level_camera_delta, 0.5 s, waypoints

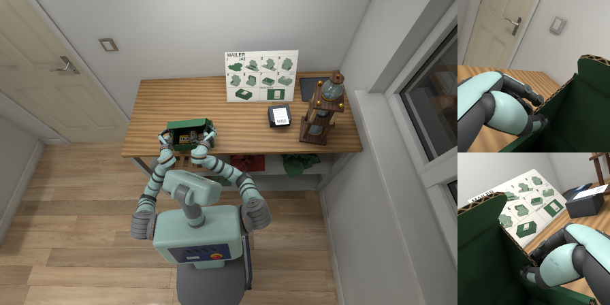R -198 1024 703, -35 29 89, 93 0 37, 0, tips 14 35 104, 16 48 107, 3 47 103. L -405 1023 691, 39 28 88, 91 0 -41, 0, tips 14 -34 104, 23 -46 106, 3 -46 104. Base. Camera 2001, -7 88 47, 100 8 0

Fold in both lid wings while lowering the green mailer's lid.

R502524490514503506499t501512495i501484494m500499500 L499525491514505493500t500488495i493517492m500502499 B500500500
